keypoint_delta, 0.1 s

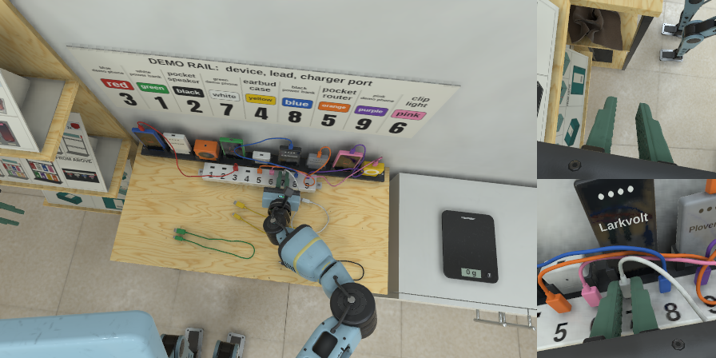R 48 1065 345, 11 42 90, 99 -1 -12, 11. L -711 955 189, 40 91 -11, -24 -1 -97, 22. Base. Camera 1123, 0 95 30, 100 0 0

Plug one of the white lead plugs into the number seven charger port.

R500507500511503497489503499 L500500501 B500500500
